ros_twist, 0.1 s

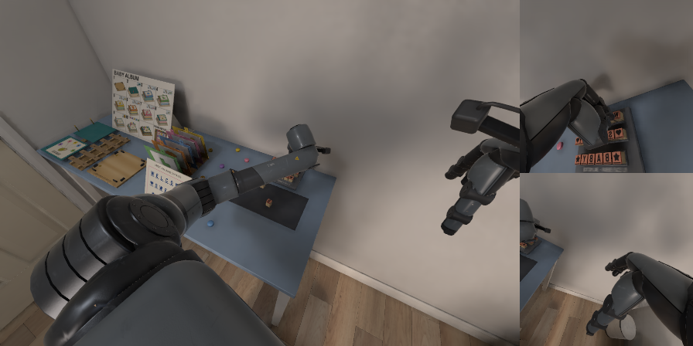R 441 -53 382, 0 0 -100, 100 0 0, 96, tips 17 -13 122, 29 106 123, 6 107 125, -18 107 121. L 665 325 66, -1 0 -100, -85 -53 1, 0, tips 23 -43 81, 23 -47 124, 6 -44 75, -13 -40 67. Camera 111 53 621, 53 45 -72, 65 -76 0

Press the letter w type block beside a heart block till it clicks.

right_twist: {linear: {x: 0.000, y: 0.000, z: 0.000}, angular: {x: 0.00, y: 0.00, z: 0.00}}
right_gripper: {position: 0.096}
right_thumb: {thumb_x: 0.000, thumb_y: 0.000, thumb_z: 0.000}
right_index: {index_x: 0.000, index_y: 0.000, index_z: 0.000}
right_middle: {middle_x: 0.000, middle_y: 0.000, middle_z: 0.000}
right_ring: {ring_x: 0.000, ring_y: 0.000, ring_z: 0.000}
left_twist: {linear: {x: 0.026, y: 0.007, z: -0.023}, angular: {x: 0.00, y: 0.00, z: 0.00}}
left_gripper: {position: 0.000}
left_thumb: {thumb_x: 0.000, thumb_y: 0.000, thumb_z: 0.000}
left_index: {index_x: 0.000, index_y: 0.000, index_z: 0.000}
left_middle: {middle_x: 0.000, middle_y: 0.000, middle_z: 0.000}
left_ring: {ring_x: 0.000, ring_y: 0.000, ring_z: 0.000}
